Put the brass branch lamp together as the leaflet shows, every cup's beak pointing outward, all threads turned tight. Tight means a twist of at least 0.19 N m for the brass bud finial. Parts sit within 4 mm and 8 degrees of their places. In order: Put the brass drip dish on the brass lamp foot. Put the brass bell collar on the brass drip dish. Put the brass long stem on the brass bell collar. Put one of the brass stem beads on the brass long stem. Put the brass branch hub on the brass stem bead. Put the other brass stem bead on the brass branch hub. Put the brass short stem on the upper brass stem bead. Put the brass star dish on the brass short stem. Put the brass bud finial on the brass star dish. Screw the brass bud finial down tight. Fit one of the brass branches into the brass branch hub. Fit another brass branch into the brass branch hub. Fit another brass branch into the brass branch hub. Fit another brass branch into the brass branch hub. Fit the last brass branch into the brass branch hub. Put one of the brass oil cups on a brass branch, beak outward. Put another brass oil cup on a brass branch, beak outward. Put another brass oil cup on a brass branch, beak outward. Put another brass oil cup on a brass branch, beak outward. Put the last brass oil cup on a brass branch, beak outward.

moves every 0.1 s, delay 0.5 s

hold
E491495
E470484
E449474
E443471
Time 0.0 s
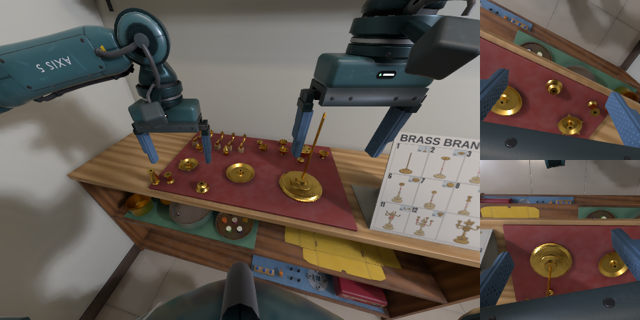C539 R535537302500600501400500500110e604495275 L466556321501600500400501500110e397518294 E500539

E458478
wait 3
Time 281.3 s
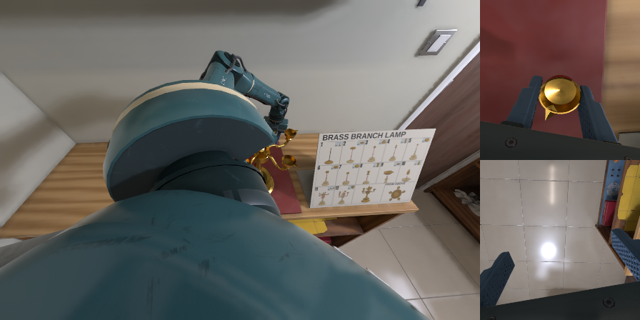C549 R580534219501600500468500595110e575492145 L538635402500600500595500468040e485541364 E572549

L488473494500537500500
L489475494500537500500
L490476494499537500500
L490478494499537500500
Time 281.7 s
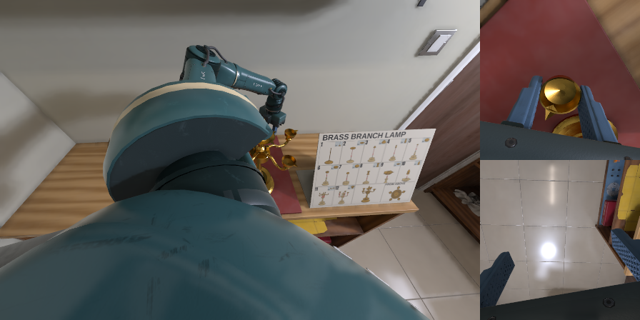C549 R580534219501600500468500595110e576492145 L531619398499600500557500418040e469538363 E572549

L491479493500538500500e485504493
L491479492500537499500e487506494
L490479490499537499500e486505494
L490478489500537500500e487504494
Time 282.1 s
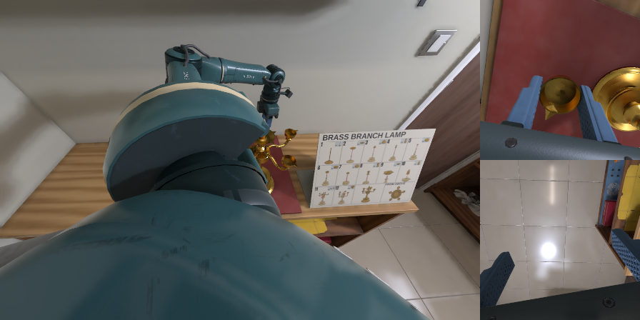C549 R580534219501600500468500595110e576492145 L526608396499600500511500401040e461538361 E572549

L489477486500537500500e486505493
L488477483499536500500e485506492
L489480483499529500500e488506493
L491484486500521500500
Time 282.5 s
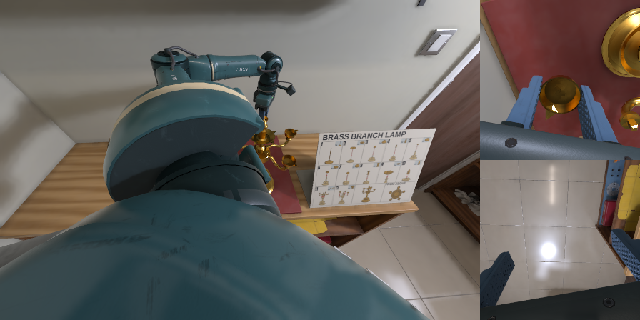C549 R580533219501600500468500595110e575492145 L522598393500600501455500411040e455540358 E572549

L495491492500511500500
hold
L500500499
hold
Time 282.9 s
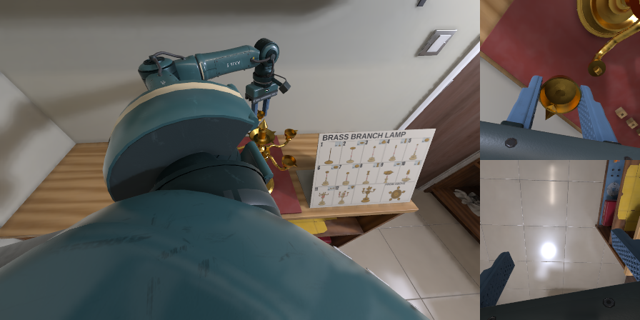C549 R580534219501600500468500595110e575492145 L517589387500600501414501448040e448542355 E572549

hold
hold
hold
hold
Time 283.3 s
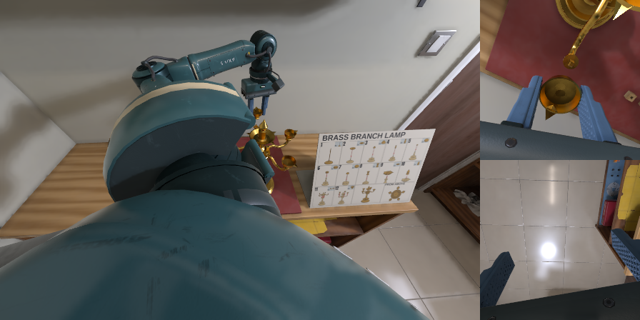C549 R580534219501600500468500595110e576492145 L514584383500600500406500466040e445544353 E572549

hold
L500501494
L499503489500499500500
L499505488
L499506490499499500500
L500506495
L500506498
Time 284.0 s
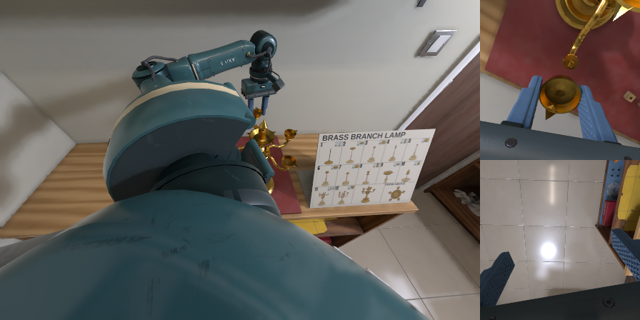C549 R580534219501600500468500595110e576492145 L514585382500600500406500466040e445544353 E572549

L500505500
L500504500
L500504500
L500504500
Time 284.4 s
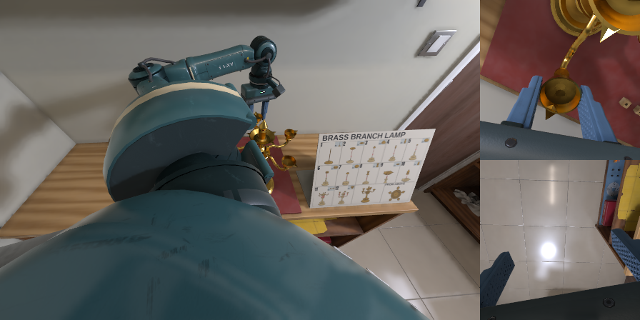C549 R580534219501600500468500595110e576492145 L514587378500600500406500465040e444544352 E572549

hold
hold
hold
L500503500
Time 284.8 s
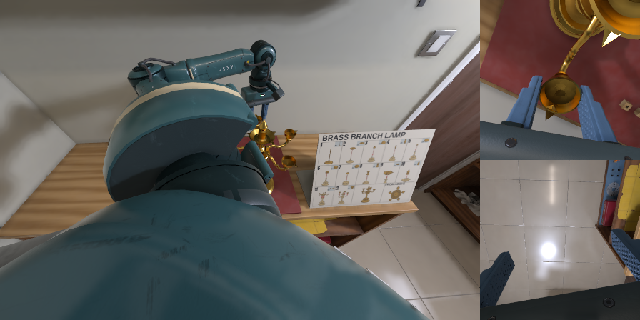C549 R580534219501600500468500595110e576492145 L514589378500600500406500465040e443544352 E572549

L500506500
L500505500
hold
hold
L499502500500500501518
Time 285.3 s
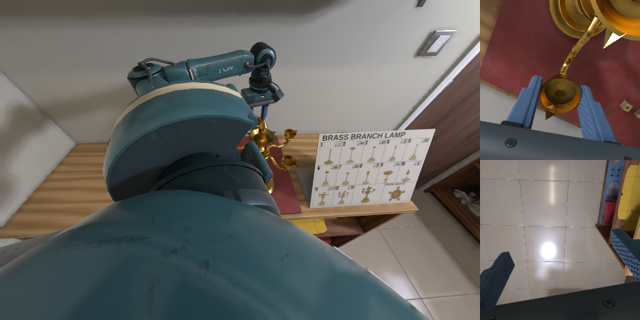C549 R580534219501600500468500595110e576492145 L514590378500600500406500465040e443544352 E572549

hold
L500501500500500500500
hold
hold
hold
